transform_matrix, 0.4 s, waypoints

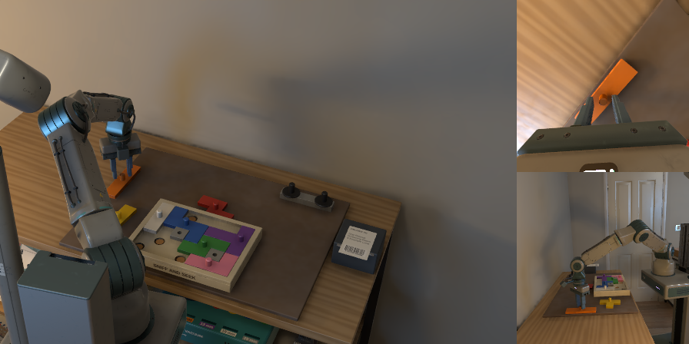R 654 216 48, 0 0 -100, 56 -83 0, 33. Base. Camera -980 -472 1363, 79 14 -59, 21 -98 6
matrix: 0.831 0.557 -0.002 0.654 0.557 -0.831 0.004 0.216 0.000 -0.005 -1.000 0.048; gripper: 0.033
base: 0.000 0.000 0.000

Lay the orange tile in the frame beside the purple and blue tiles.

matrix: 0.831 0.557 -0.002 0.654 0.557 -0.831 0.004 0.216 0.001 -0.004 -1.000 0.040
base: 0.000 0.000 0.001
